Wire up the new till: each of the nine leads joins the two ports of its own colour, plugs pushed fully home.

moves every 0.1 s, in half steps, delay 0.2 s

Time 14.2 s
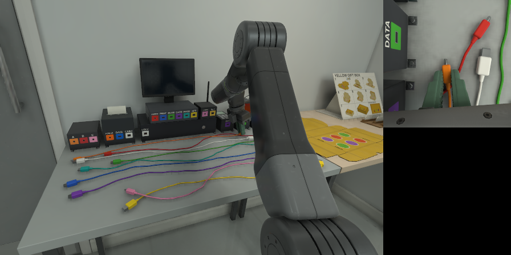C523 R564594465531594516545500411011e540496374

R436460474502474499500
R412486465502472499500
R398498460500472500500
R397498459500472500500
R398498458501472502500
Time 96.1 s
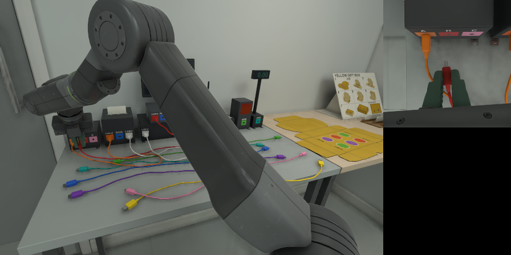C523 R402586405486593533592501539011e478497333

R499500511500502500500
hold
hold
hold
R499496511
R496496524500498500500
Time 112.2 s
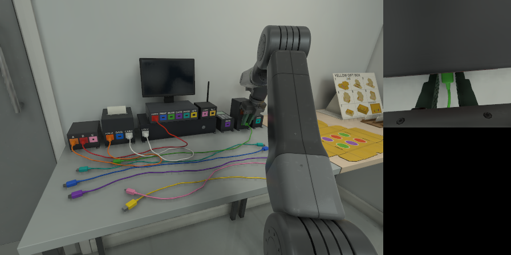C523 R572586478489594533594499535023e555498376

R456458440500474500500
R422476442500472500500
R404486446500470500500
R401486445498470501500
R403486444498470501500
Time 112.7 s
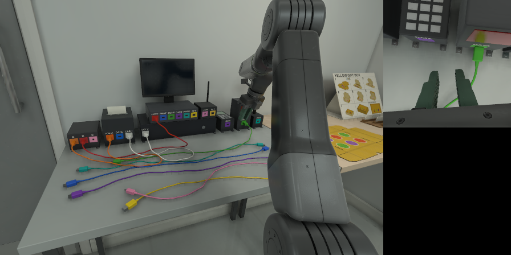C523 R561577465482594530584499554023e552487365

R403486444500470500500
R404486446500470500500
R402486447500470500500
R404486446500470500500
R403486444498470501500
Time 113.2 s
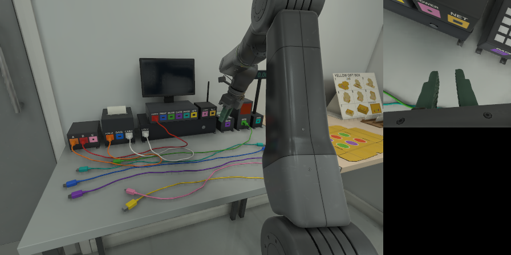C523 R534574450475594523566499575023e543479354

R404486446498470501500
R404488446500470500500
R406486444500472500500
R406486444498472501500
R406486444498470501500
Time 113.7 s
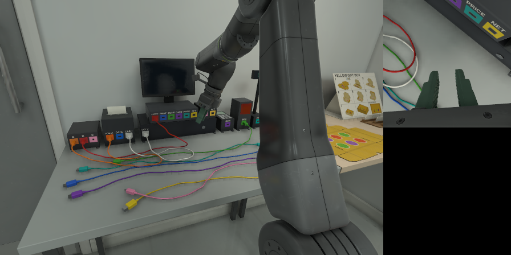C523 R508571436469594515542499591023e535475344

R406490444500470500500
R406494444500470500500
R406496444498470501500
R407500446498470501500
R407508446500470500500
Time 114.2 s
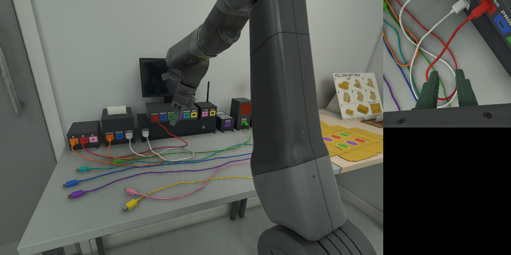C523 R482568421467594506516500599023e527473338

R408516445501470502500
R410524446500470503500
R414536448498470501500
R419546452500472500500
R430548456500474500500
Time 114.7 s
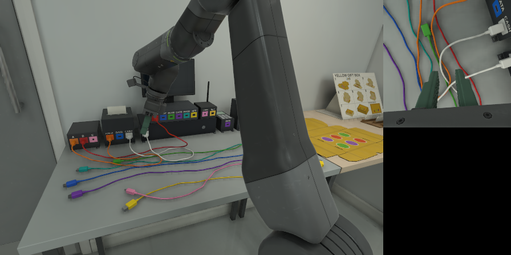C523 R456573407466594496487500599023e517475336

R443544463500478503500
R459534474500484503500
R475524481500488500500
R490512490
R498502497
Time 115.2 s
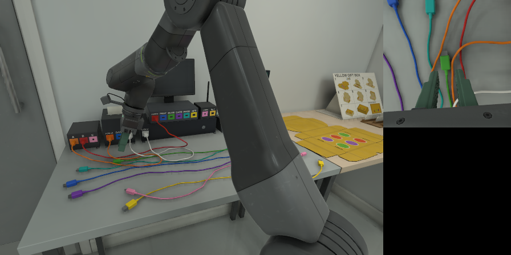C523 R440584397468594489467500594023e505480338

hold
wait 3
R504498499
R506498501
hold
hold
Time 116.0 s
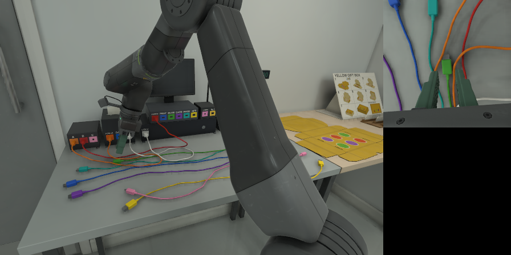C523 R439586397468594488466500594023e503481338

hold
R498510494
R494522492
R491530492
R492536493
R496534495
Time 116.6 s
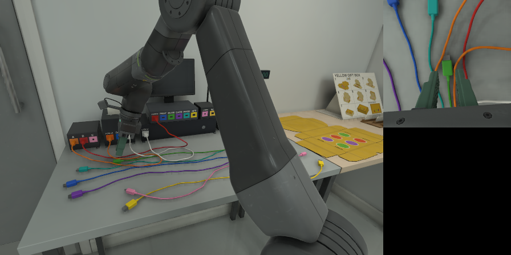C523 R439588396468594488466500594023e502482339

R500526497
R502514496501498502500
hold
R502502499500500500500
R502502499500500500490
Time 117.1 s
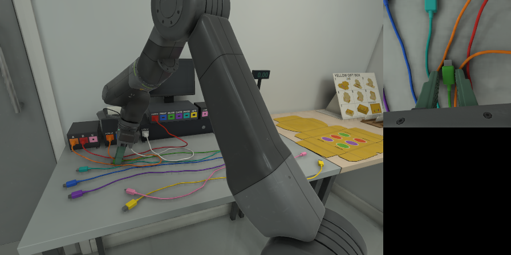C523 R437595395468594488465499594022e500484341

R503502498500500500490
R503502498500500500490
hold
R502502499500500500491
R502502499500500500492
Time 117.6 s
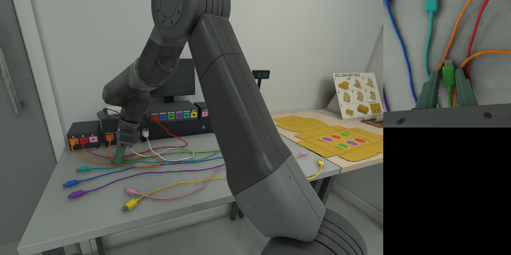C523 R437595395468594488465500594017e500485341

R502502499500500500492
hold
hold
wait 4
R502486499500502500500
R502468499500506500500
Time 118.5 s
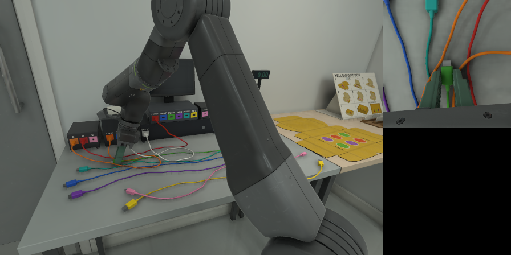C523 R437595395468594488465500594016e499485341

R504448502498518501500
R508440507498530501500
R522444518498536501500
R537454527497538502500
R543460532497538502500
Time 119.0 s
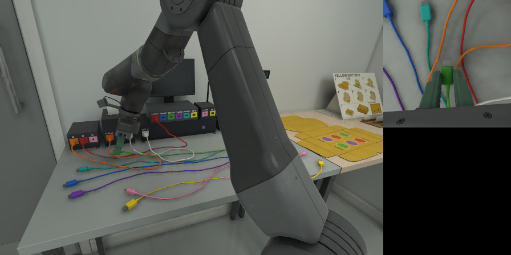C523 R438585396466594493481501598016e504481337

R544464534497536502500
R546464533498536501500
R547466534497538500500
R547466534497538500500
R547470537497536502500
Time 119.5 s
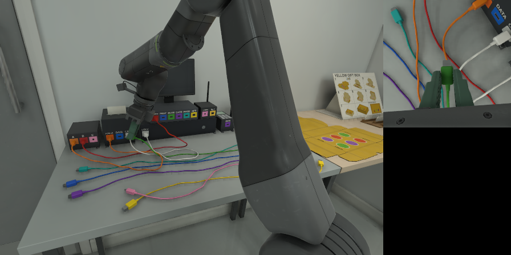C523 R450575406463593503516503599016e513475334

R550472537497536502500
R550474537498538501500
R551476536498538501500
R552478538498536501500
R552482538497536500500
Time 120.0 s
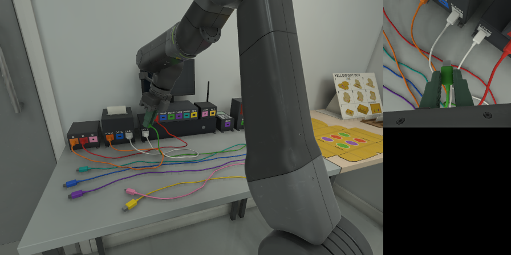C523 R463567416465593513549507587016e519473333

R552486538497536500500
R552488538498538501500
R554494539498538501500
R552508538497536502500
R547524534498536501500
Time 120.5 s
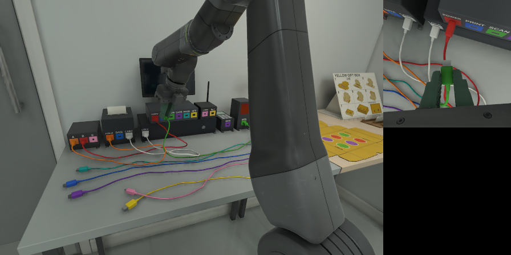C523 R477563427470593522576510564016e524472334

R529532531498532501500
R510530525498526501500
R498520524500516500500
R495508519
R496500511
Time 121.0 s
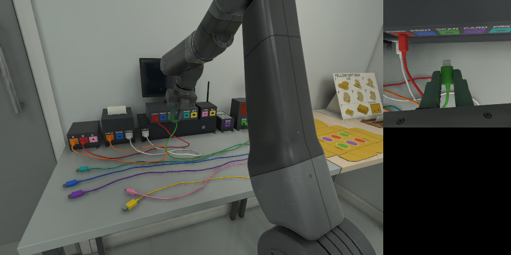C523 R485570436476593528591512540016e524474339

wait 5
R500498497
hold
hold
hold
R496500511498502501500
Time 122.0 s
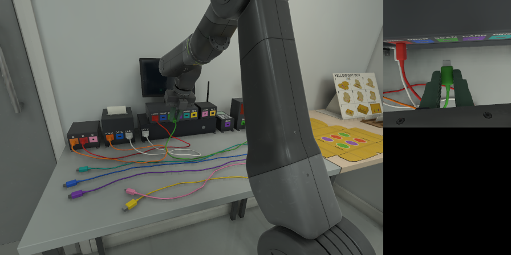C523 R484571438476593528591512539016e523476342

R493502523498502504500
R494502528498502504500
R496500524
R493498521
R490498520
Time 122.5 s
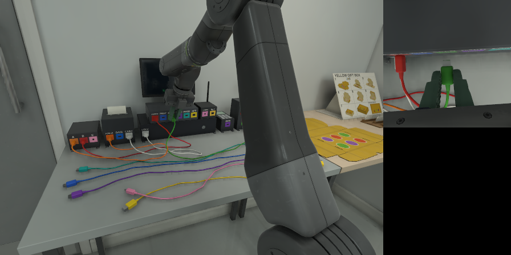C523 R483571443475593527592514538016e522478345

R493498521
R491500525
R489500531
R487500535507502502500
R488500530
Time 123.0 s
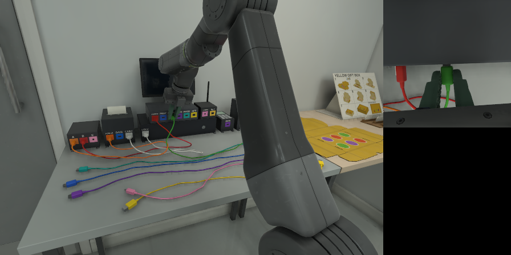C523 R481571446475594525592514538016e520481349

R490500526
R494500512507500502500
R500500497504500502500
R502500496
R502500496
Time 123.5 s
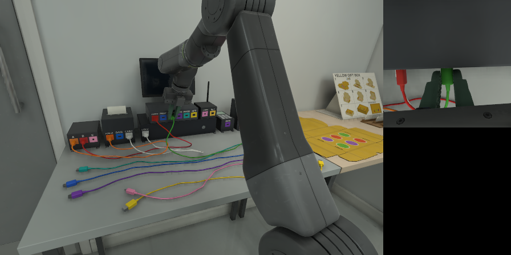C523 R481571447476594525592514537016e519481350

hold
hold
R500500497500500500510
R500500497500500500507
hold
hold
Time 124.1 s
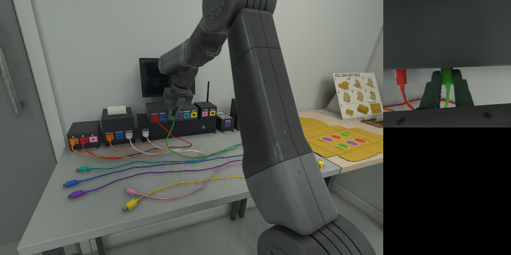C523 R481571447475593526592514537016e520480349

hold
hold
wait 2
R504482492
R506466482500496500500
R504454464502484499500
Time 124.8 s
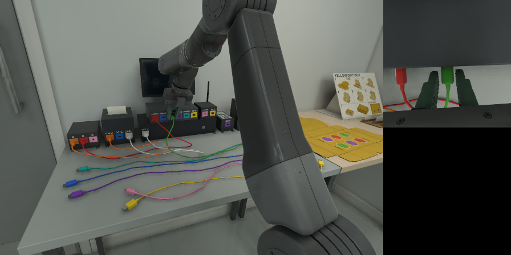C523 R481571446475593526592514537023e520480349

R498454448503472498500
R472468441504464499500
R447490442503462500505
R434502442502464499500
R432504442503464498500
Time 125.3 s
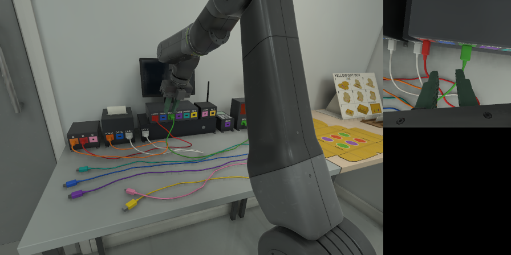C523 R478562435470593522581512557023e523475340

R432506442504462499500
R433512443504462499500
R434516445503464498500
R434518445502464499500
R436522444503462500500
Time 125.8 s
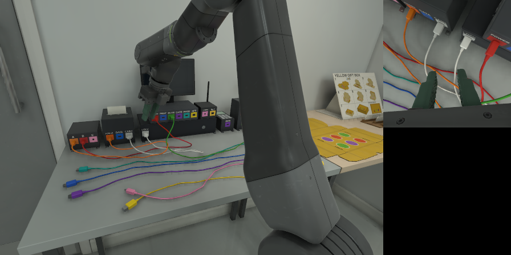C523 R459564420466593514557508582028e518474335

R437526445504462499500
R438530447504464499500
R439530448503464500500
R441530447503462500500
R440530446504462499500
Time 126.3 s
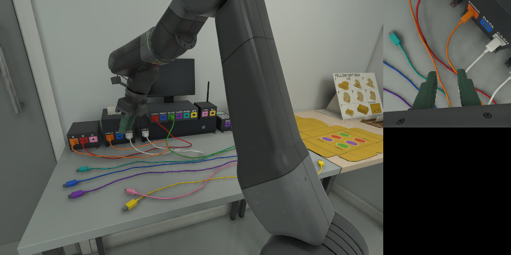C523 R439573404464593504522505597028e509477333

R440532446504464499500
R441530447502464499500
R443530450502464499500
R449530454503468500500
R462524461503474500500
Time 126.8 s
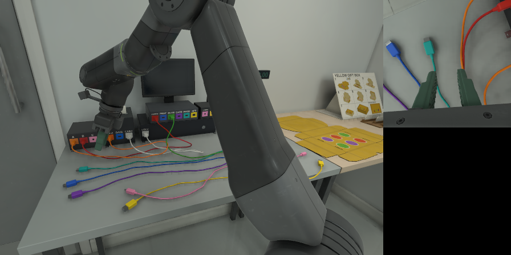C523 R424581391466594495491502600028e500480333

R476516473503482500500
R490508487
R499502496500498500500
hold
hold
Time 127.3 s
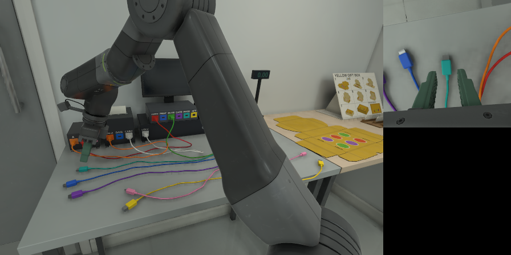C523 R416586384467594491474500596028e493484332

hold
hold
hold
R503498500
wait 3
R498508497
R493522495
R491532492
R492536493
